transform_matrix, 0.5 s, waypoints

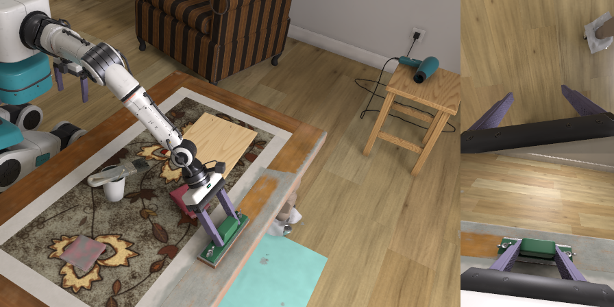R -47 -920 550, -1 -62 -79, -100 2 0, 79. L 368 58 374, 0 0 -100, 0 -100 0, 128. Base. Camera -806 -1209 1528, 70 29 -65, 48 -87 12
right matrix: -0.018 -1.000 -0.012 -0.047 -0.785 0.021 -0.619 -0.920 0.619 -0.001 -0.785 0.550; gripper: 0.079
left matrix: 1.000 0.000 -0.001 0.368 0.000 -1.000 -0.004 0.058 -0.001 0.004 -1.000 0.374; gripper: 0.128
base: 0.000 0.000 0.000

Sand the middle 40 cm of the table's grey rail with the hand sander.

right matrix: 0.000 -1.000 0.004 -0.074 -0.808 -0.002 -0.589 -0.912 0.589 -0.003 -0.808 0.530; gripper: 0.069
left matrix: 1.000 0.001 0.000 0.367 0.001 -1.000 0.000 0.059 0.000 0.000 -1.000 0.375
